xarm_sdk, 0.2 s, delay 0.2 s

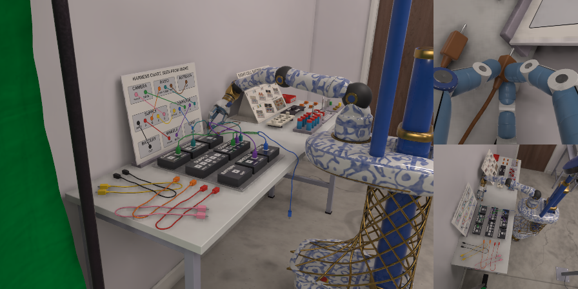R 736 13 847, 20 72 -67, 92 9 37, 9, tips 0 -14 146, 7 4 143, -13 9 146. Base. Camera -192 1474 1375, 49 -80 -34, -85 -52 0
arm.set_servo_cartesian([736.4, 13.2, 846.7, 150.9, -40.1, 115.2])
arm.set_gripper_position(55)
arm.move_thumb(0.0, -14.1, 146.2)
arm.move_index(7.0, 3.5, 143.0)
arm.move_middle(-12.9, 9.3, 146.4)
base.move(0.0, 0.0, 0.0)

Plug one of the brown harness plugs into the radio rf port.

arm.set_servo_cartesian([736.6, 13.2, 848.8, 150.9, -40.1, 115.2])
arm.set_gripper_position(0)
arm.move_thumb(0.0, -2.6, 140.2)
arm.move_index(-0.1, 0.0, 139.6)
arm.move_middle(0.4, -3.9, 137.5)
